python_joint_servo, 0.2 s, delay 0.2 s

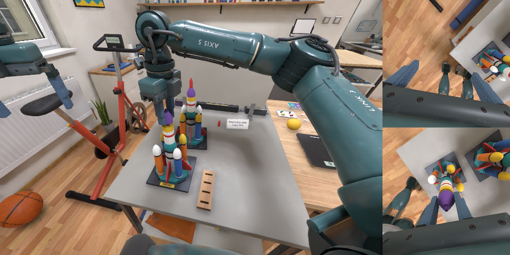R joints 106 22 -86 87 -75 100 22, 465 -63 254, 0 0 -100, 71 -71 0, 33. L joints 120 39 -97 83 -68 105 -135, 486 218 324, 0 0 -100, 0 -100 0, 110. Torso joints 326. Base. Camera 111 -26 487, 75 -24 -62, -30 -95 0
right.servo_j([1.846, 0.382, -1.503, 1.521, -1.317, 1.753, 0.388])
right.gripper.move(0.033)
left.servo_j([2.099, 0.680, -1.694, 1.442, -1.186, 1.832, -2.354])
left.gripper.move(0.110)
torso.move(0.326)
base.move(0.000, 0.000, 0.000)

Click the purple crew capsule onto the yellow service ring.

right.servo_j([1.828, 0.387, -1.514, 1.537, -1.332, 1.734, 0.394])
right.gripper.move(0.000)
left.servo_j([2.099, 0.679, -1.694, 1.440, -1.187, 1.832, -2.355])
